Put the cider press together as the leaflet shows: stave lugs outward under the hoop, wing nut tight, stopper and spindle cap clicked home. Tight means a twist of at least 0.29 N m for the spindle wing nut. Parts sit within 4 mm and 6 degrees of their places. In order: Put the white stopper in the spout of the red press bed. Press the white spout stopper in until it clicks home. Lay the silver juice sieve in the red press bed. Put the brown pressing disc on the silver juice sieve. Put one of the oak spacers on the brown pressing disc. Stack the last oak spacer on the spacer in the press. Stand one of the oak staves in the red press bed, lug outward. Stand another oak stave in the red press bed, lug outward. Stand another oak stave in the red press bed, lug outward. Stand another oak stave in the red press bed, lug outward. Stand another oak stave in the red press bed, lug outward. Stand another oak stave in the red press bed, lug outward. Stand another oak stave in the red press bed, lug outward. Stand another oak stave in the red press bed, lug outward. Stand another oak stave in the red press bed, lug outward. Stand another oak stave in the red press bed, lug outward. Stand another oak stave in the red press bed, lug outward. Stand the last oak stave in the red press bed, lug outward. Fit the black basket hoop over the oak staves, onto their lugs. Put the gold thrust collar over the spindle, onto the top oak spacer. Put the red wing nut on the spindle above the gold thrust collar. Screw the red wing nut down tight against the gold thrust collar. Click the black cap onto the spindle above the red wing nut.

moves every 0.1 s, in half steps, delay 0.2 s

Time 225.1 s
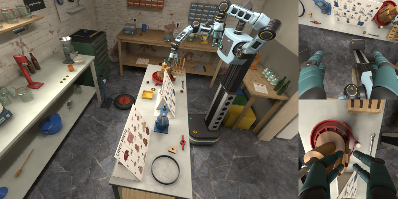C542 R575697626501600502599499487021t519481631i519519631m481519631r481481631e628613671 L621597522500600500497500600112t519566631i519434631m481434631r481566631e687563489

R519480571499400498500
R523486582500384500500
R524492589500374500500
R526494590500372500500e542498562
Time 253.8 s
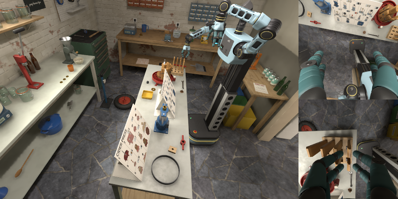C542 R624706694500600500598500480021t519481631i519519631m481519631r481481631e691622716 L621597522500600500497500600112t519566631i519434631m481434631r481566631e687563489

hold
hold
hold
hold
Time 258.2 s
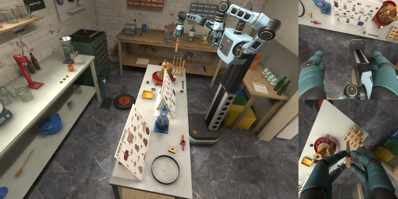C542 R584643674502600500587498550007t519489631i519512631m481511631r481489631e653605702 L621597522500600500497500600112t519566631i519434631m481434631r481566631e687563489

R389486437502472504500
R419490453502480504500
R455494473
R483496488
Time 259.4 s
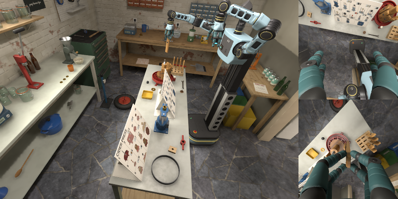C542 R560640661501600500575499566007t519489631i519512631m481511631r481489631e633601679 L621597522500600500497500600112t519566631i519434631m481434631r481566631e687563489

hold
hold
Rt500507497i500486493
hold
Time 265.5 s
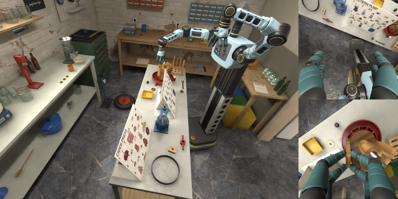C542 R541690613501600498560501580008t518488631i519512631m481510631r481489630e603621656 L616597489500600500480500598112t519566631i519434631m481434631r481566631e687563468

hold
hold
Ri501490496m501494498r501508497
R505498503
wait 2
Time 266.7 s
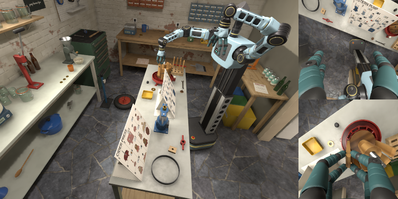C542 R541690613501600498560501580008t518488631i519512631m481511631r481490631e603621656 L616597489500600500480500598112t519566631i519434631m481434631r481566631e687563468

R505510494
R505510494503498503500
R505512496
R504512499
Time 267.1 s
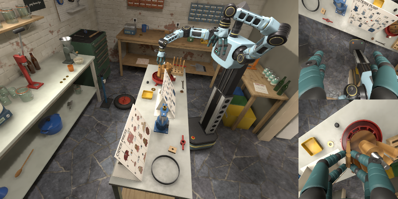C542 R542692612500600499560501580008t518488631i519512631m481511631r481490631e603622656 L616597489500600500480500598112t519566631i519434631m481434631r481566631e687563468

R504512501
R502512501
R502512501
R502512499
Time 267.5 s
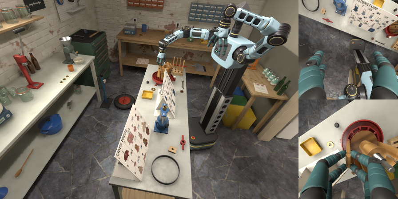C542 R542695612499600500559500581008t518488631i519512631m481511631r481490631e603623656 L616597489500600500480500598112t519566631i519434631m481434631r481566631e687563468

R502512499
R502512499
R504512501
R504512501
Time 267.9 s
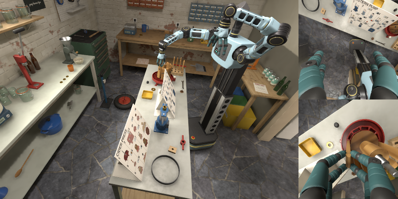C542 R542697612499600500559500580008t518488631i519512631m481511631r481490631e603624655 L616597489500600500480500598112t519566631i519434631m481434631r481566631e687563468

R504512501
R502512499
R502512499t500507497i501489495m501493497r501508497
R502512499t500506497i501490495m501494497r501507497
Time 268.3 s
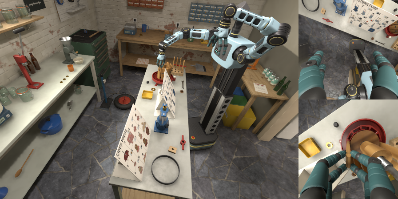C542 R542699612499600500559500580008t518489631i519512631m481510631r481490631e603625655 L616597489500600500480500598112t519566631i519434631m481434631r481566631e687563468

R502512501
R502512501
R502508501
hold
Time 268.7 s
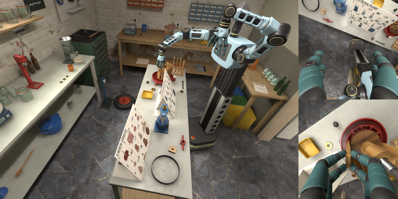C542 R542702612499600500559500580008t519489631i519512631m481510630r481490630e603626654 L616597489500600500480500598112t519566631i519434631m481434631r481566631e687563468

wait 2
Rt500503499i500495498m500497499r500503499
Rt500499500i500499500m500500501r500499500
Rt500498500i500502500m500502500r500498500
Rt500496500i500504500m500504500r500496500
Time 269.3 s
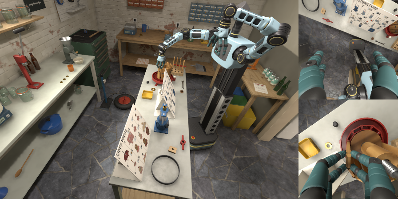C542 R542703612499600500559500580009t519488631i519513631m481511631r481489630e603626654 L616597489500600500480500598112t519566631i519434631m481434631r481566631e687563468

Rt500495500i500506500m500506500r500494500
Rt500495500i500504500m500506500
Rt500497500
Rm500502500
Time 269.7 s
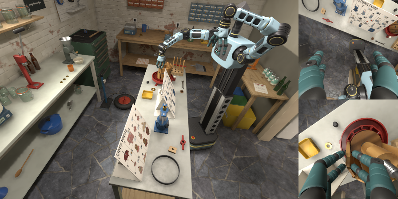C542 R542703612499600500559500580018t519483631i519517631m481515631r481485631e603626654 L616597489500600500480500598112t519566631i519434631m481434631r481566631e687563468

R502486501r500499500
R502462501500502500500
R502428501500508500500
R504398501500516500500
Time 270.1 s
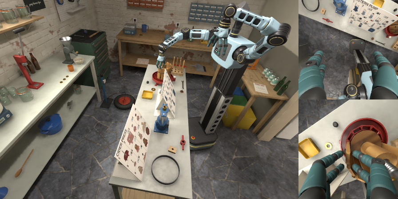C542 R542702612499600500559500580021t519482631i519518631m481518631r481482631e603626654 L616597489500600500480500598112t519566631i519434631m481434631r481566631e687563468

R517388514500524500500
R537396539499530498500
R563420571499534498500
R586444600499538498500
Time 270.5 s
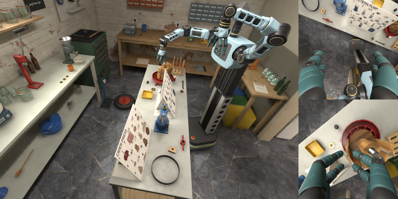C542 R543685613498600500567501574021t519481631i519518631m481518631r481482631e604620658 L616597489500600500480500598112t519566631i519434631m481434631r481566631e687563468

R601468618499538498500
R610484626501536496500
R612494628501534496500
R612498626501534496500
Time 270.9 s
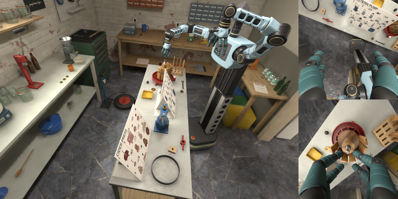C542 R560675633498600500584502555021t519481631i519518631m481518631r481482631e622617680 L616597489500600500480500598112t519566631i519434631m481434631r481566631e687563468

R611500624501534498500
R611500624501534498500
R612500626501534498500e647514532 Le500500500
R612500628499534496500e649516517
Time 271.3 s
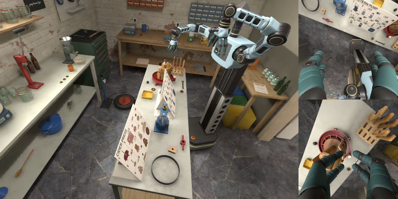C542 R579675656498600500593502537021t519481631i519518631m481518631r481482631e648618692 L616597489500600500480500598112t519566631i519434631m481434631r481566631e687563468

R612506626499534496500e642518502
R611516624499536496500e636516489
R605538617501538498500e617512480
R596568607501542498500e600504477
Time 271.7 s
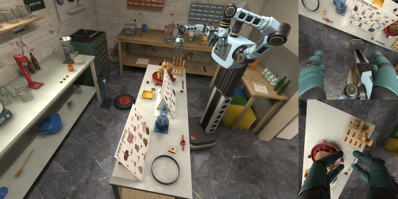C542 R596676676499600499598501519021t519481631i519518631m481518631r481482631e668620694 L616597489500600500480500598112t519566631i519434631m481434631r481566631e687563468

R577600586501542498500e563504481
R554624557501540498500e528510490
R532622530502534499500
R516602512502524499500
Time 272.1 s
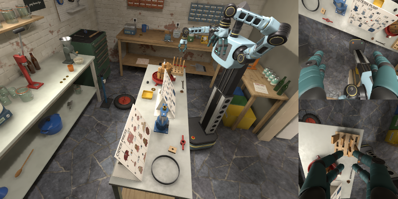C542 R611689693500600499600500494021t519481631i519518631m481518631r481482631e686622690 L617597489500600500480500598112t519566631i519434631m481434631r481566631e686563468

R507568504502516499500
hold
R504510499
hold
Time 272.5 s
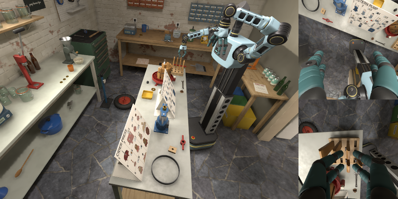C542 R614706696501600499598499480021t519481631i519518631m481518631r481482631e685623691 L616597489500600500480500598112t519566631i519434631m481434631r481566631e687563467

hold
hold
hold
hold
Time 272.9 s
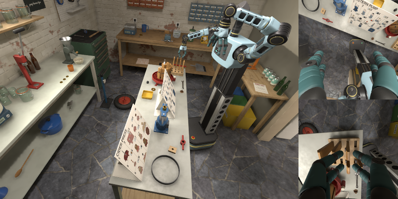C542 R614706696501600500598499479021t519481631i519518631m481518631r481482631e685623691 L616597489500600500480500598112t519566631i519434631m481434631r481566631e687563467

hold
R501498498
R499498496
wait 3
R504516499
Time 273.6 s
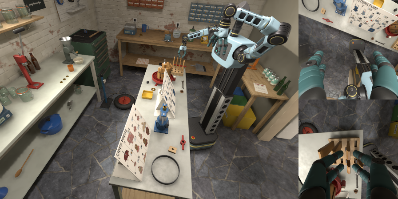C542 R613706696501600500598499479021t519481631i519518631m481518631r481482631e684623691 L616597489500600500480500598112t519566631i519434631m481434631r481566631e687563467

R503532497501498502500e496508501
R503542497
R503540497
R503526497
hold
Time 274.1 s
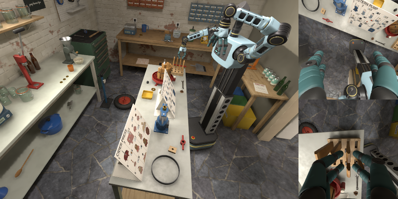C542 R614712696500600500598500480021t519481631i519518631m481518631r481482631e682624691 L616597489500600500480500598112t519566631i519434631m481434631r481566631e687563468

hold
hold
Rt500505500i500496500m500496500r500504500
hold
Rt500505500i500496500m500496500r500504500
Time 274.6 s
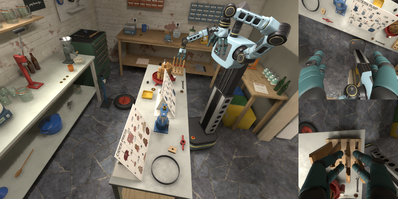C542 R614714696500600500598500480021t519481631i519518631m481518631r481482631e682624691 L616597489500600500480500598112t519566631i519434631m481434631r481566631e687563468

Rt500505500i500496500m500496500r500504500
Rt500505500i500496500m500496500r500504500
Rt500502500i500495500m500496500r500504500
Rt500499500i500501500m500501500r500504500
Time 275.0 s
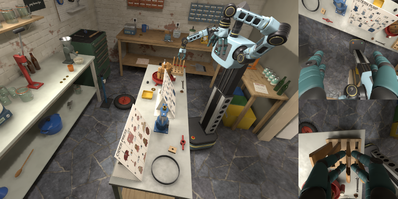C542 R614714696500600500598500480011t519487631i519514631m481514631r481486631e682624691 L616597489500600500480500598112t519566631i519434631m481434631r481566631e687563468

R502500499t500503499i500496499m500497499r500503499
Rt500507497i500491496m500492497r500507497
Rt500509496i500488495m500488495r500509496
R502496499t500507497i500490496m500491496r500507497
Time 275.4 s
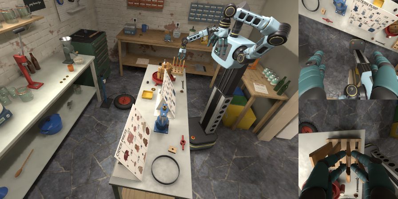C542 R614714696500600500598500480010t519488631i519514632m481513631r481489631e682624691 L616597489500600500480500598112t519566631i519434631m481434631r481566631e687563468

R502476499t500506498
R501452498m500493497
R503418497500498500500e531496491
R503392497500494500500t500507497i500489495m500492497r500508496e536492489
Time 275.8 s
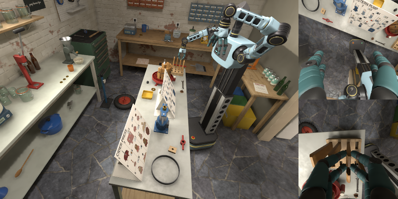C542 R614713696500600500598500480008t519490631i519513631m481510630r481490630e682624691 L616597489500600500480500598112t519566631i519434631m481434631r481566631e687563468

R502364499500490500500t500508497i500488495m500491497r500509496e536488489
R501346498500486500500t500509496i500486494m500490496r500510495e527486492
R499336496499484498500e512490497
R493334492499482498500r500509496e490494503
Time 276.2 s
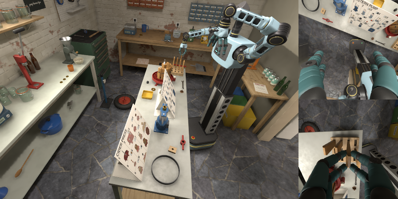C542 R614696696499600500598501483007t519490631i519513631m481510630r481490630e688623690 L616597489500600500480500598112t519566631i519434631m481434631r481566631e686563468

R477340478499482498500t499508497m500494498r500506498e467482514
R455352459499480498500
R426380434499478498500
R402410414499478498500
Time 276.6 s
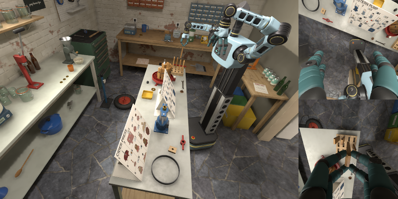C542 R612667695499600500600501493007t519490631i519513631m481507629r481493629e688621690 L617596489500600500480500598112t519566631i519434631m481434631r481566631e687563467

R383446399499480498500
R375472393498482499500
R374490389498484501500
R375496387499484502500
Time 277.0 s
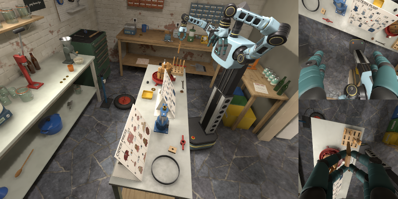C542 R597649682500600501600500505007t519490631i519513631m481507630r481493629e669617694 L616597489500600500480500598112t519566631i519434631m481434631r481566631e686564468

R375498387501484502500e349496455
R375498387501484502500e355492438
R373498387501484502500
R373498387501484504500
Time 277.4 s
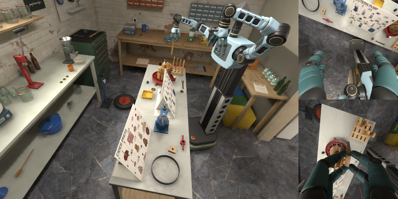C542 R571648660501600500599499517007t519490631i519513631m481507630r481493629e634615687 L616597489500600500480500598112t519566631i519434631m481434631r481566631e687563468

R373500387499482504500
R376504388499482504500i501485493m501496497r501504498
R384512394501484504500
R395520406501484504500
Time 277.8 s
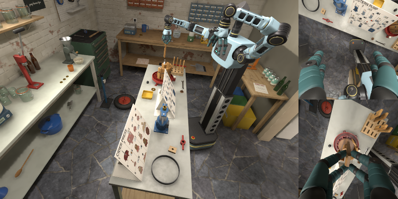C542 R550648643502600500597499525007t519490631i519513631m481507630r481493629e617614674 L616597489500600500480500598112t519566631i519434631m481434631r481566631e687563468

R425530430501488504500t499509496i501486494m501495498r501504499
R457534459502490506500
R483526484
hold
